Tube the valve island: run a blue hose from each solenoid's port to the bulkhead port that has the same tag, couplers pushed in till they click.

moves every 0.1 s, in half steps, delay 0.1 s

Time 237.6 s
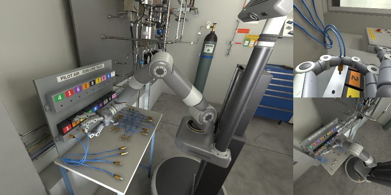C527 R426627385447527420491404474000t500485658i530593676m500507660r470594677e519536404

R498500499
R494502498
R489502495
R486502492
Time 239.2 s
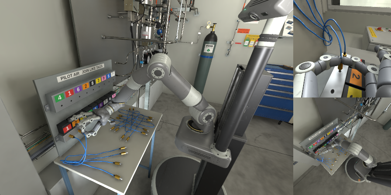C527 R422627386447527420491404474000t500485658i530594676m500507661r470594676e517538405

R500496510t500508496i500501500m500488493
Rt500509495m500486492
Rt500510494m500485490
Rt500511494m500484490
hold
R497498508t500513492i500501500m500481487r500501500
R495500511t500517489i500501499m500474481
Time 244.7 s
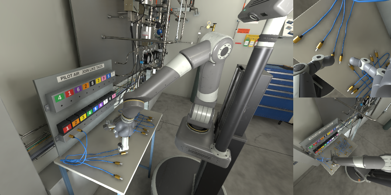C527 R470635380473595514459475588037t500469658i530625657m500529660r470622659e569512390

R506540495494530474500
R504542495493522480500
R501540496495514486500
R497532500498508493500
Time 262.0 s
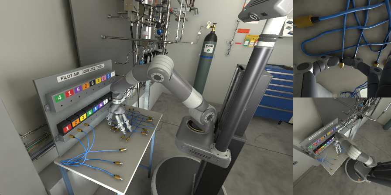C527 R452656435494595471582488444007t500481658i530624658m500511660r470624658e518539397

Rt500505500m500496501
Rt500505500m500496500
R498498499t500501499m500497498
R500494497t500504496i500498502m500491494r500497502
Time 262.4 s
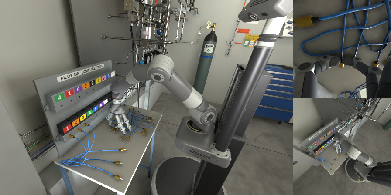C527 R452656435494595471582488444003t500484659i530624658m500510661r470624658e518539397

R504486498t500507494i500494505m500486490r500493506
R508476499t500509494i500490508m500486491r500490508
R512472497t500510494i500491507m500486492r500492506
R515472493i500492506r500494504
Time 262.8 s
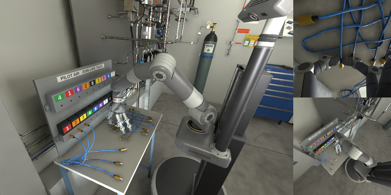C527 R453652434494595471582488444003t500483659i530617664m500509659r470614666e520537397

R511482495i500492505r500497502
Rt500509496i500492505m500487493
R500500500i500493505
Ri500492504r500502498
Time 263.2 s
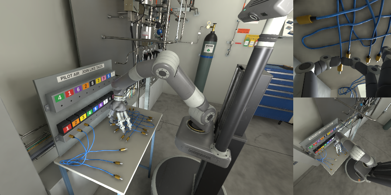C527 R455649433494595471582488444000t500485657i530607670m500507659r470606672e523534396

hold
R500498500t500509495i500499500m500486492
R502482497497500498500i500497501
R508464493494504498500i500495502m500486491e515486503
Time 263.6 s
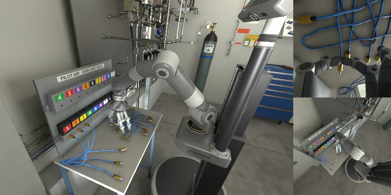C527 R455647433495595470582487444000t500486658i530602673m500506660r470602674e523533397

R512446484485510497500
R514436473475516494500
R514442471466526492500
R512452467460532490500
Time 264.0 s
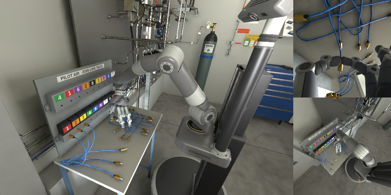C527 R458636429494591458575477439000t500486658i530596675m500506660r470602674e528529400

R508462466458532489500
R505468466458534489500
R501472468460536490500
R494472471460536490500
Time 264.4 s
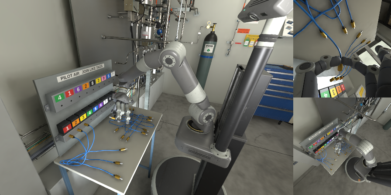C527 R459628421486575436556452432000t500486658i530596675m500506660r470602674e532525409

R482474477461536489500
R473478480462536484500
R468488479465536480500
R467498481468536476500
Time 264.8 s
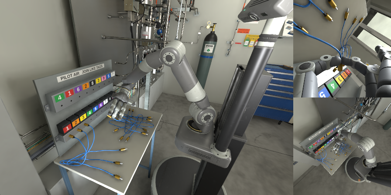C527 R454622415472557423530429437000t500486658i530596675m500506660r470602674e533524415

R468504479467534478500
R471510476467534478500e480514507
R471516476469532482500
R471520479469530488500
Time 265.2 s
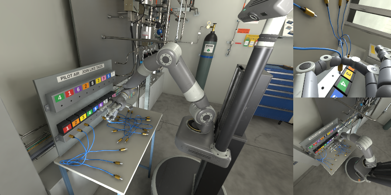C527 R447623410460543419501412453000t500486658i530596675m500506660r470602674e529526418

R468518486470526493500
R464514491475520497500
R465508497484512501500
R472502502493506502500
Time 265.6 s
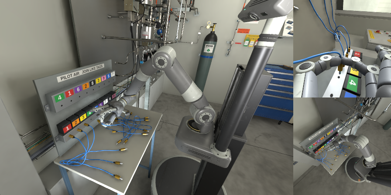C527 R439627407448529419490404472000t500486658i530596675m500506660r470602674e524530422

R483500503
hold
hold
hold
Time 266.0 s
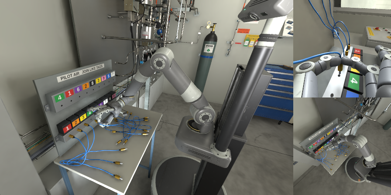C527 R436627408447527420490404474000t500486658i530596675m500506660r470602674e522533423

R487502501
R474506501
R474506501
R484502501
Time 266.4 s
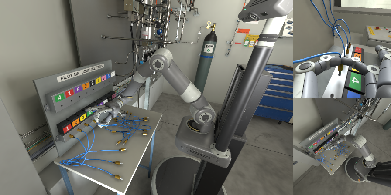C527 R432628408447527420490404474000t500486658i530596675m500506660r470602674e520534423

R489498502
R489500502
R495500504
R501498506
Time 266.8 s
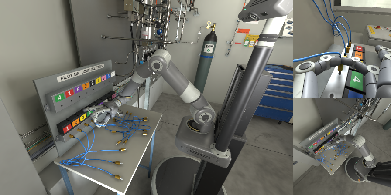C527 R430628408447527420490404474000t500486658i530596675m500506660r470602674e519535424

R502496511
R502498514
R504496515
R504496515
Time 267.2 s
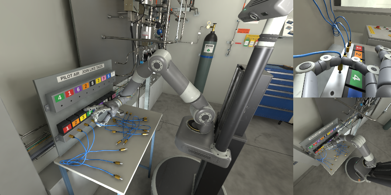C527 R431627409447527420491404474000t500485658i530596675m500507660r470602674e519535424

R501496516
R499498514
Re498502496
hold
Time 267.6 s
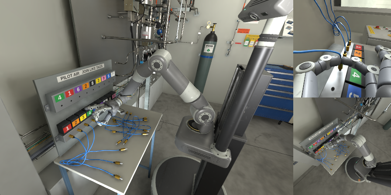C527 R431627411447527419491404474000t500485658i530596675m500507661r470602674e519535425

hold
hold
R496498509t500514491m500479485r500507496
R492498514t500517489m500475481
R488498516
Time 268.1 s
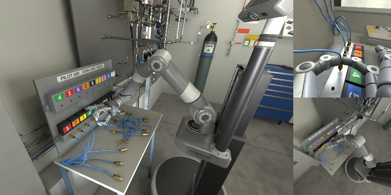C527 R431627411447527419491404474000t500485658i530596675m500507661r470602674e519536425

R488500513t500518489i500499501m500474481
R480498517
R473498520
R477498518
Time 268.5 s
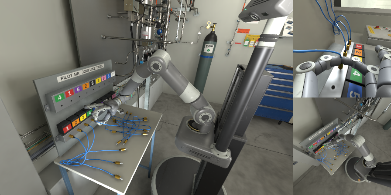C527 R429627412448527419490404474000t500486659i530596676m500507661r470607671e518537425

hold
R490498510
R499498509
R502498507
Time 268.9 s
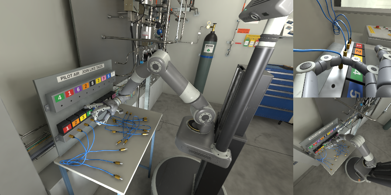C527 R429627412448527419490404474000t500486659i530595676m500507661r470607671e518537426

R504498505t500518488m500473479r500501499
R504498505
hold
hold
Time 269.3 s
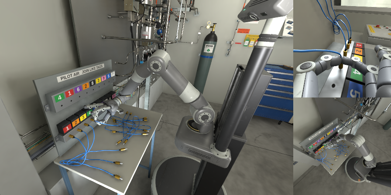C527 R429627413447527420490404474000t500486659i530595676m500507662r470604673e518536426

R502498504t500515489i500502499m500476482
R502500501t500503495i500514492m500493491r500514490
Rt500489498i500522487m500514497r500521484
R503498502t500482501m500522499
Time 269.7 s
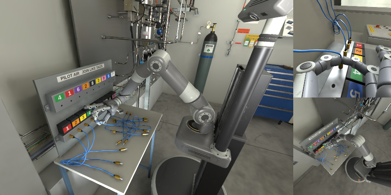C527 R429627412447527420491404474000t500486658i530601673m500508661r470607671e518536426

R513494512502502501500t500480502i500516489m500524500r500513489
R527490520506502499500t500488502i500511491m500514502r500507494
R547482527516504495500t500495500m500505500r500503497
R560474527528508493500
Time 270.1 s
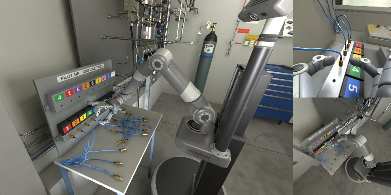C527 R433626416446530421489405471038t500468659i530622660m500530660r470619662e520534426

R564472517536510492500t500501499m500499500r500505496e587430439
R560476507541514491500r500508493
R552478496537518490500
R544482490529524491500r500504496
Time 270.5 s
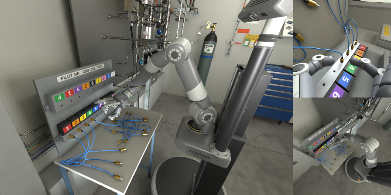C527 R447621419442552438480417448037t500469658i530624657m500529660r470622659e539520415

R538486488525528493500
R533490485521530495500
R529490484516530495500
R526492482514532495500
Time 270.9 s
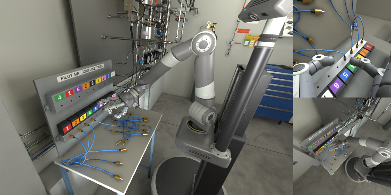C527 R455618417433564461465427442037t500469658i530624657m500529660r470624657e565509412

R524492481512534494500
R523494479509536494500
R521494478508538496500
R524496478509538494500e536500504
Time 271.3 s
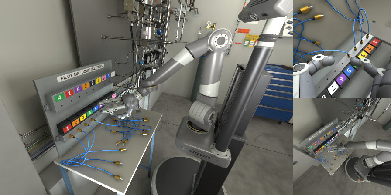C527 R460616412428569487445433449037t500469658i530624657m500529660r470625657e586507423

R523496479508538496500e521498488
R521496481506540495500e509498484
R525496479505544494500e500500483
R533502479505548489500
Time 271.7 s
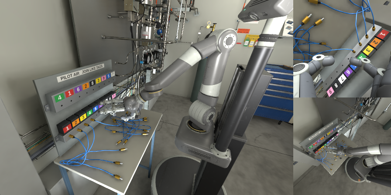C527 R466615408431572512429438466037t500469658i530624657m500529660r470625657e589506420

R539504481504552488500
R541506485501554486500
R544508490498554486500
R548512495493552485500
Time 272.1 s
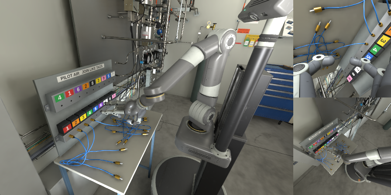C527 R474616406446577534417445493036t500469658i530624657m500529660r470625657e586506416

R553518502491552486500
R554522507488552486500
R550522509484552488500
R548522513481552491500
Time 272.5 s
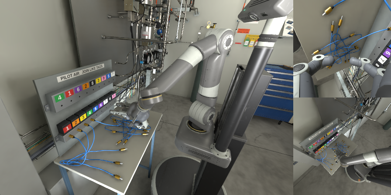C527 R486620406469584544417454530036t500469658i530624657m500529660r470625657e581507413

R543524516480552493500
R539526518479550495500
R534526518480550497500
R529526518480550500500
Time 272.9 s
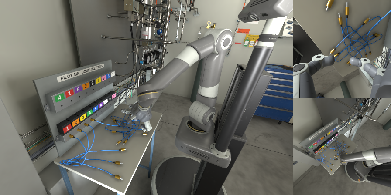C527 R496626409489592538434465567036t500469658i530624657m500529660r470625657e580507413

R521528518482550501500
R517530520482550504500
R515534521482550507500
R511538523484546508500
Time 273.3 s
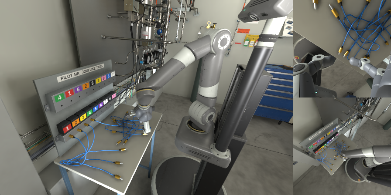C527 R501633413500596527466475591036t500469658i530624657m500529660r470625657e579507413

R504544525489538509500
R498552526491530509500
R495546521492518507500
R491536516
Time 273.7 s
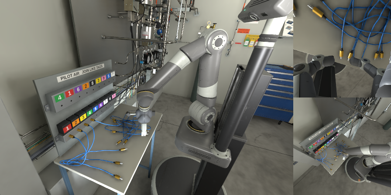C527 R502643418500598518494482598036t500469658i530624657m500529660r470625657e575507413

R494520508
hold
hold
hold
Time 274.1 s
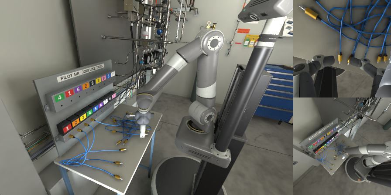C527 R501647420499598517495483598036t500469658i530624657m500529660r470625657e570508412

R497510500t500502500m500498500
R497520500t500505500m500495500
R497526500
R499526502t500504500m500495500
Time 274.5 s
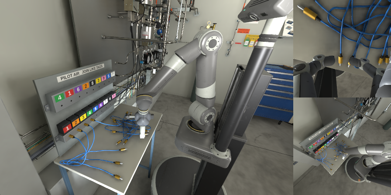C527 R500650420499598517495483598032t500471658i530624657m500526660r470625657e568508411

R499526502t500503500m500495500
R500524503m500495500
R502518501t500503500m500495500
R500510500t500503499m500495500
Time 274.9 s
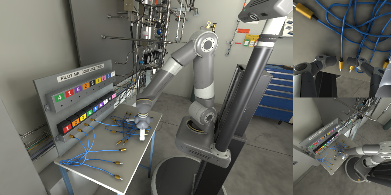C527 R500655420499598517495483598023t500475658i530624657m500521660r470625657e563510409

R500504500t500504499m500495500
Rt500503500m500495500
Rt500503500m500495500
Rt500503501m500495500
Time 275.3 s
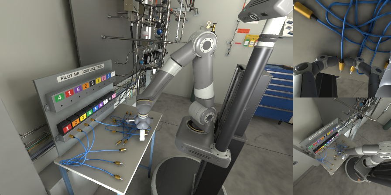C527 R500656420499599517495483598013t500478657i530624657m500515660r470625657e562510409

Rt500504500m500495500
Rt500504500m500495500
Rt500504500m500495500
Rt500504500
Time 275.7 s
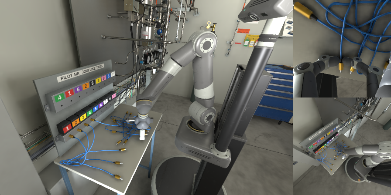C527 R500656420499598517495483598004t500482657i530624657m500510660r470625657e562510409

R500496500t500504500m500499500
R500492500t500502499i500498501m500496497r500498502
R500486500i500495504m500495497r500495505
R500480500t500502498i500493506m500493496r500494505
